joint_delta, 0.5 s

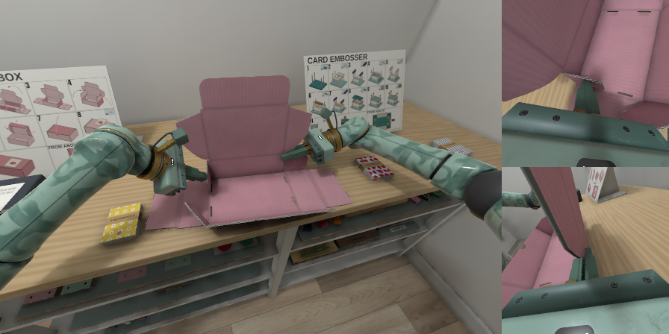R joints 77 57 -66 76 -53 77 -107, 609 -236 67, 12 95 -28, 99 -14 -5, 2. L joints 76 26 -54 103 91 -85 -11, 593 7 63, 30 -61 -73, -93 1 -38, 0. Torso joints 170. Base. Head -16 42. Camera 228 -24 407, 71 -20 -67, -28 -96 0

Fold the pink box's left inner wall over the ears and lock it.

R613429422348489663636498 L560593534305890366434500 B500500500 E500500
